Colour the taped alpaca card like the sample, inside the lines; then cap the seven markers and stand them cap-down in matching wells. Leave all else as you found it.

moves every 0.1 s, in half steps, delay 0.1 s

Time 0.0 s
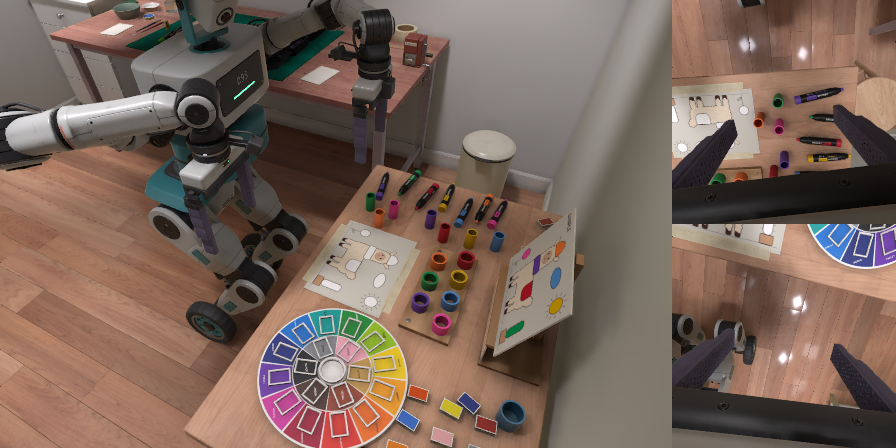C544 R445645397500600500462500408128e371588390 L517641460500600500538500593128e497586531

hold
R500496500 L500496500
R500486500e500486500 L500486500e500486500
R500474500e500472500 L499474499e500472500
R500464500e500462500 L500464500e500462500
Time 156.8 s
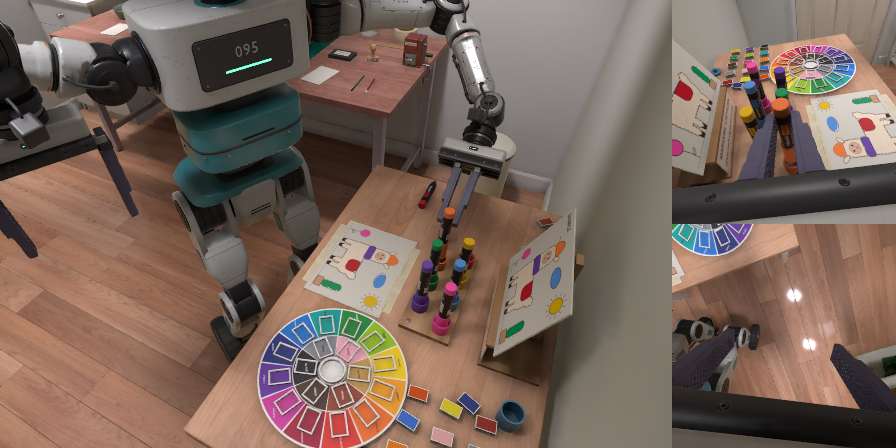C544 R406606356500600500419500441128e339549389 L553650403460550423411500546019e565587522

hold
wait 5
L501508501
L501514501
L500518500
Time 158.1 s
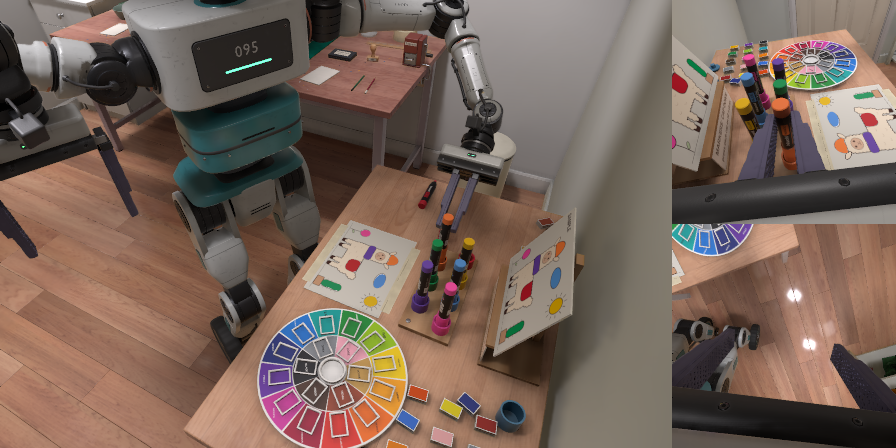C544 R406606356500600500419500441128e339549389 L553656403460550423411500546019e565589521

L500518500
L501508501
L501504501
hold
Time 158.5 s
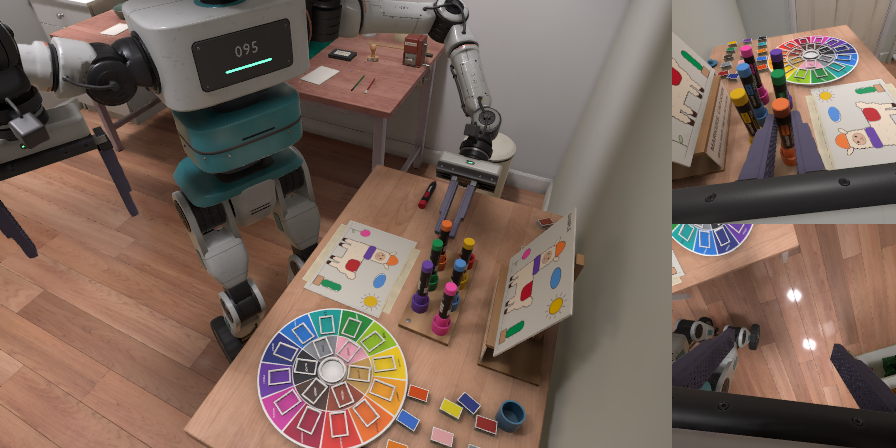C544 R406606356500600500419500441128e339549389 L553659403460550423411500546019e565591520

hold
L500504500500500500519
hold
hold
hold
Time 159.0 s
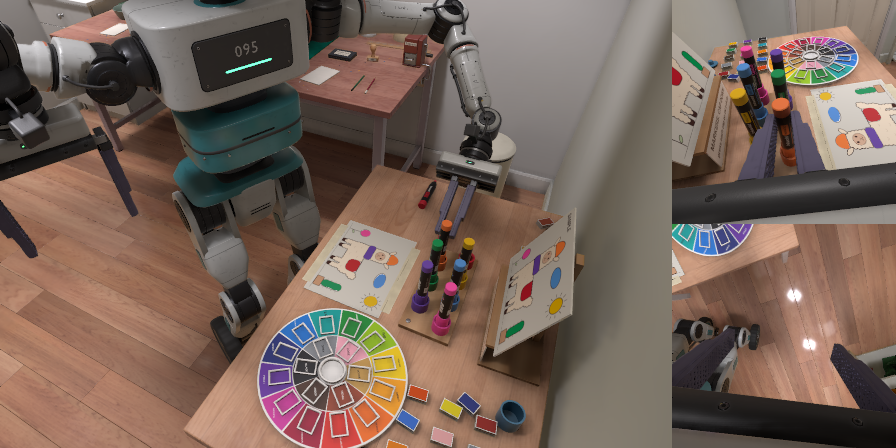C544 R406606356500600500419500441128e339549389 L553659403460550423411500546019e565592520

hold
hold
L502496511503500497500
L509490530509500495500
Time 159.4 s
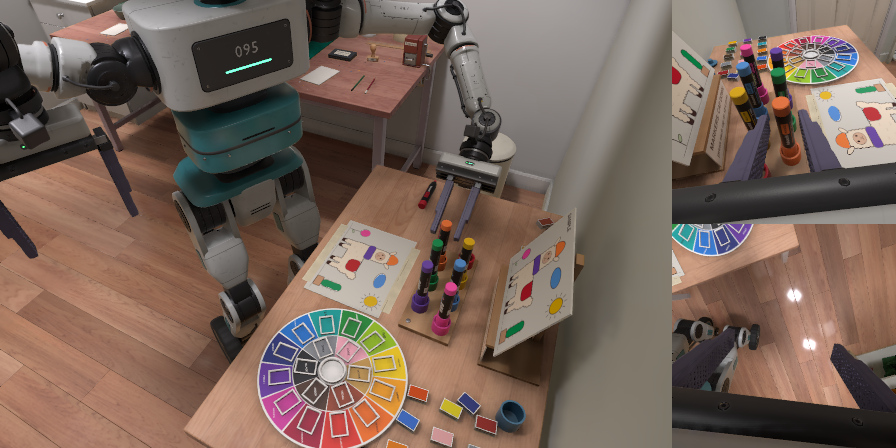C544 R406606356500600500419500441128e339549389 L553660403460550423411500546038e565592520

L513490551522500491500
L506500571537500481500
L504512584550502475500
L506524591560502471500
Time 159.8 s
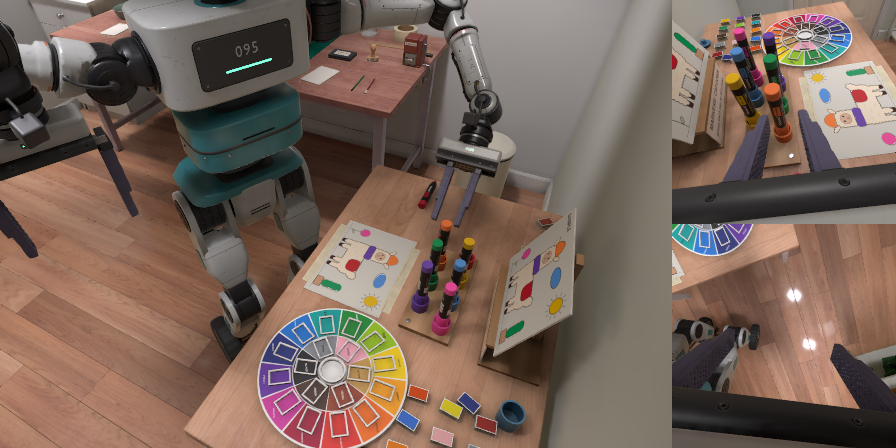C544 R406606356500600500419500441128e339549389 L555659414465565432411500546038e564584526

L506532596568500467500e503472486
L504536595569498463500
L503540593569500463500e513482438
L501540592570500464500e514486416
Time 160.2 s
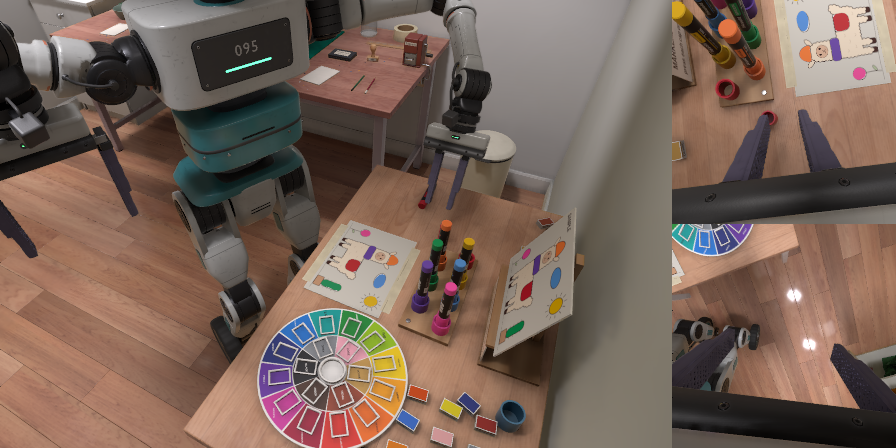C544 R406606356500600500419500441128e339549389 L556665434485595471411500546038e565577525

L499538589569500465500
L497536585568500467500e505502386
L496534575562500469500e499518388
L497526555546500476500e494526412
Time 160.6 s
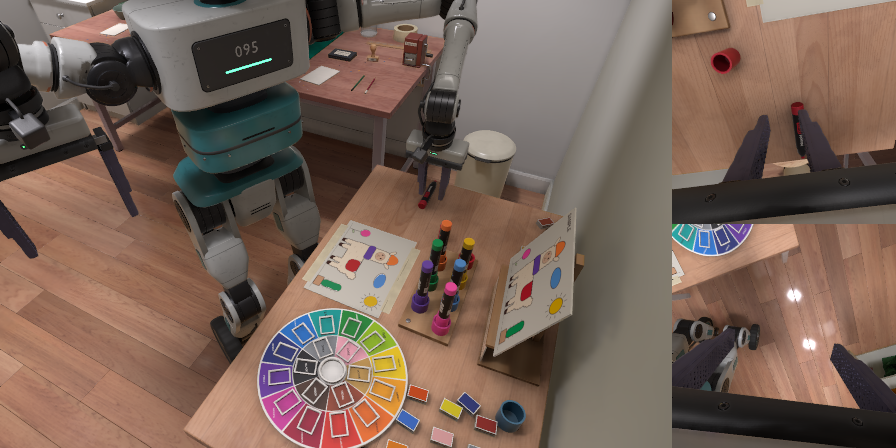C544 R406606356500600500419500441128e339549389 L556673454511597522411500545038e567575504

L496516534530502485500e493514443
L497508517
L498500504504500499500
hold
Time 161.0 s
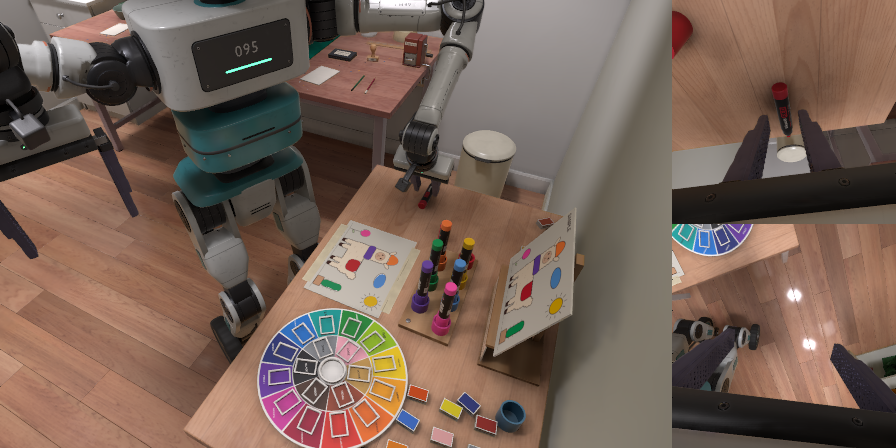C544 R406606356500600500419500441128e339549389 L555677462523587544411500546038e566579491

hold
L500516500
L501530501e501526501
Re500502500 L501534501e501534504
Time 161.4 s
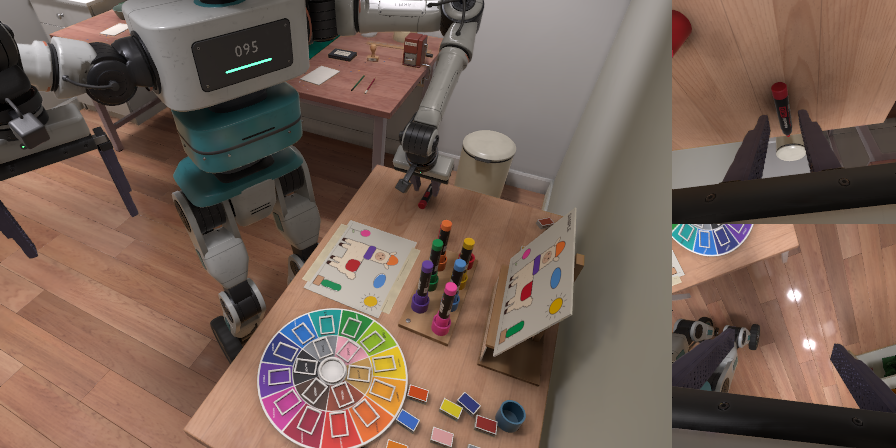C544 R406606356500600500419500441128e339549389 L555679462523586545411500546038e566581490

L501532501e501526504
L501524501
L500516500500500500462
hold
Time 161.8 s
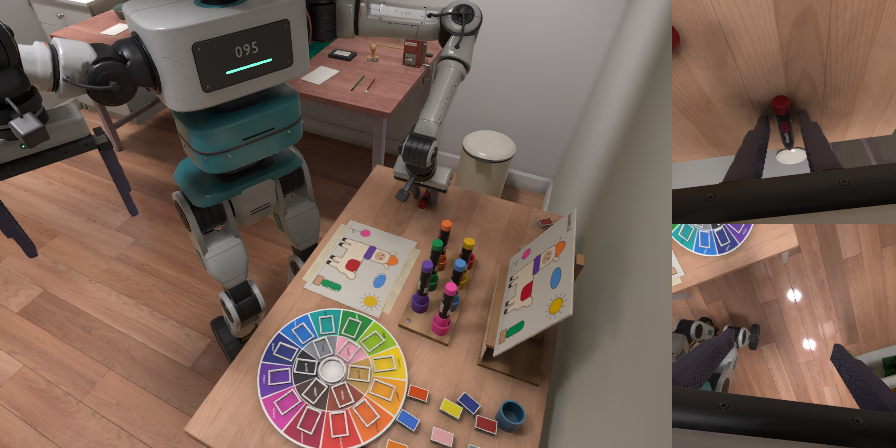C544 R406606356500600500419500441128e339549389 L556685462523586545411500546038e566585490

hold
L500500500
hold
hold
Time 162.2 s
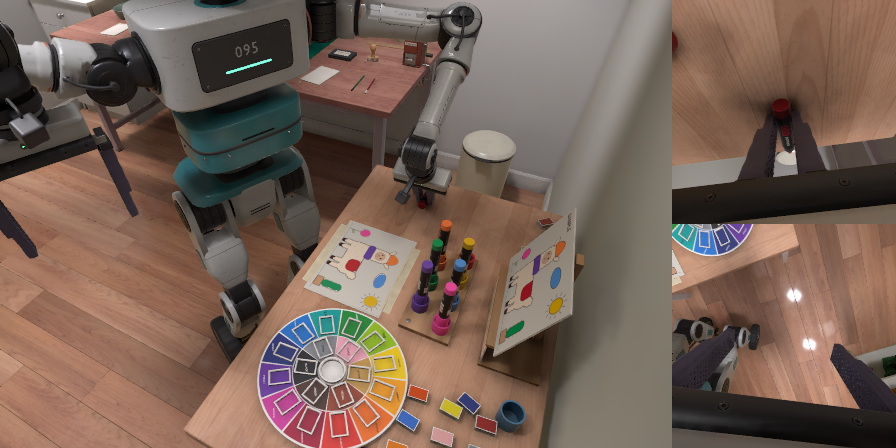C544 R406606356500600500419500441128e339549389 L556686462523586545411500546019e565586489

L499498499499500501500
L500482492490502504500
L501464480481502509500
L500446465465504519500
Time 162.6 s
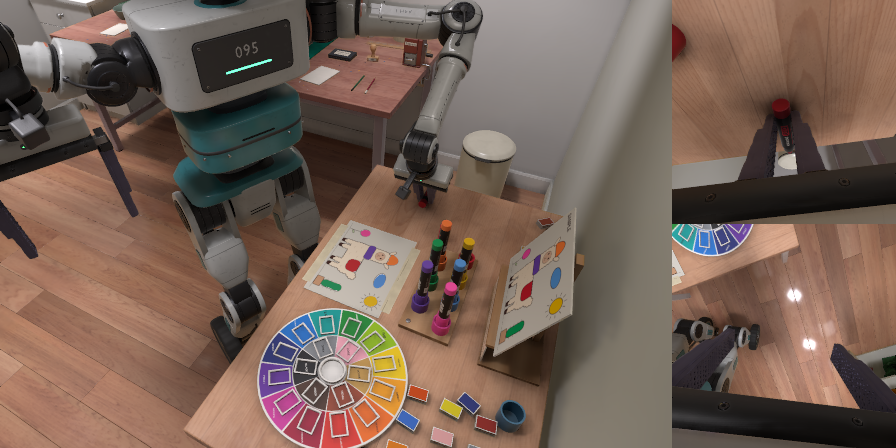C544 R406606356500600500419500441128e339549389 L556683461521589540411500546019e566584492

L502434449451506527500
L502430443444508534500
L503432442441508536500
L506434439438508539500
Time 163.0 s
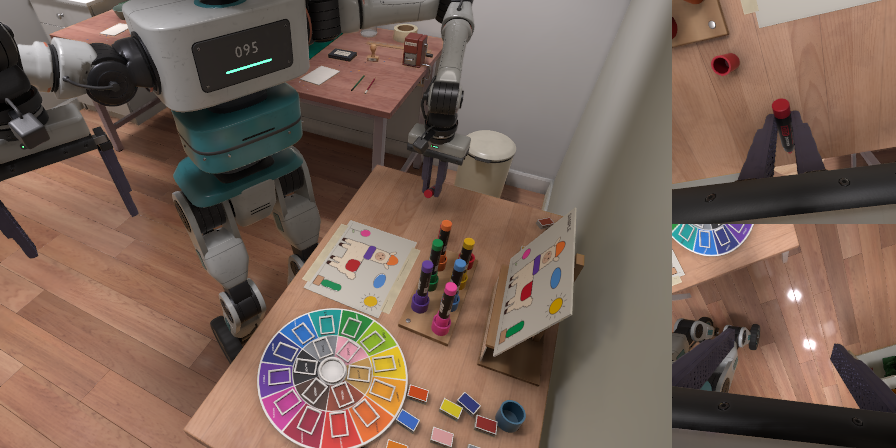C544 R406606356500600500419500441128e339549389 L556669450501600503414499551019e567579515

L508436438436508540500
L509442439435508542500
L510448441434508543500
L510460444436508543500
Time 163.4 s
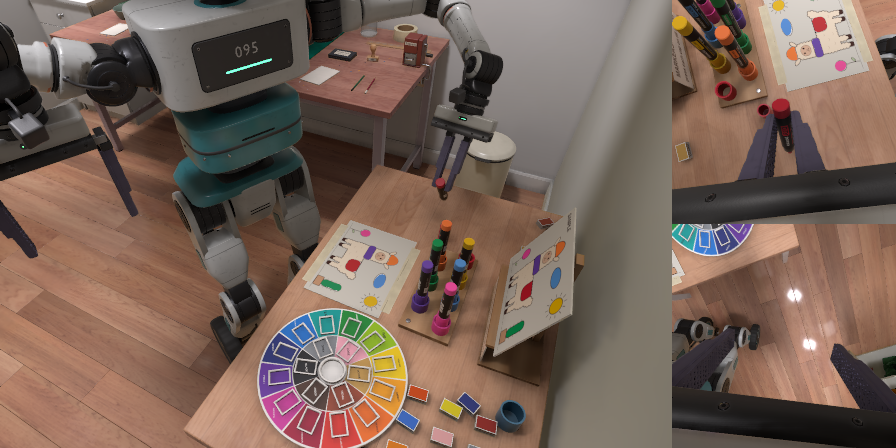C544 R406606356500600500419500441128e339549389 L558655437470585457417499556019e561582536

L512472448442508541500
L511492459457506530500
L505508473473502518500
L499508487486500508500
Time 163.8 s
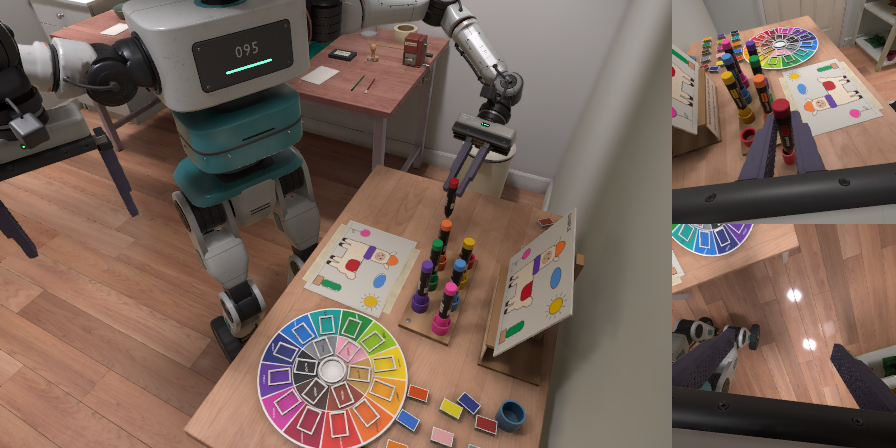C544 R406606356500600500419500441128e339549389 L561651427449554433420499560019e562586534

L500502497
hold
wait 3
L497500500
L496500498
